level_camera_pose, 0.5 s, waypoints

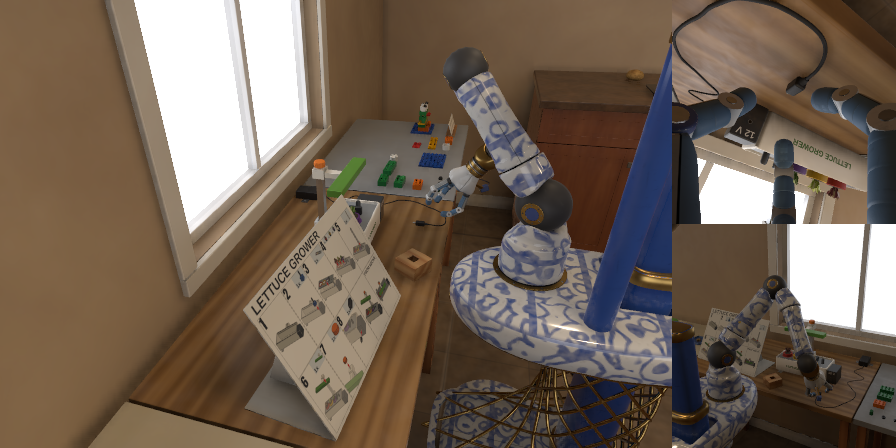R 284 686 1237, -59 79 15, -25 0 -97, 50, tips 0 -33 147, 28 16 146, -28 16 146. Base. Camera 757, -2 52 86, 100 4 0
R571672559441579515475500403050t500500500i500500500m500500500 B500500500

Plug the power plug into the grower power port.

R571672560441579515475500403050 B493522502
